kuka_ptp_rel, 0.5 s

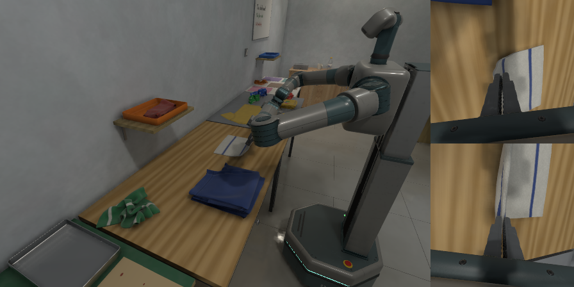R joints 74 39 -92 125 -132 79 1, 578 -117 868, 43 13 -89, 90 -5 42, 4. L joints 75 40 -93 125 48 -78 1, 577 129 867, 43 -12 -90, 90 7 42, 4. Torso joints 710. Base. Camera 257 1233 1479, 38 -79 -48, -90 -43 -1

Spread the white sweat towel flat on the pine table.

R: PTP_REL {A1 -6.16, A2 0.37, A3 -2.84, A4 4.21, A5 -8.73, A6 1.51, A7 4.62}
R: GRIP(1.5)
L: PTP_REL {A1 -6.19, A2 0.37, A3 -2.85, A4 4.17, A5 -8.85, A6 -1.48, A7 4.73}
L: GRIP(5.7)
